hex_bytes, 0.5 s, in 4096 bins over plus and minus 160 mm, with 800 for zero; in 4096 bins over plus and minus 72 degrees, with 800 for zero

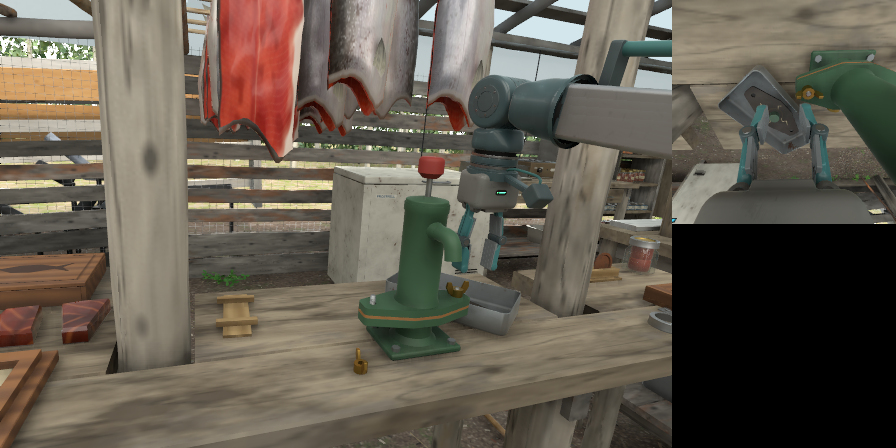R 222 182 583, -2 100 4, -94 0 -34, 40. Base. Camera 297, 1 23 97, 100 -6 0

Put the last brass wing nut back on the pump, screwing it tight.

BD4AF695B7CF5DF72794A800800800
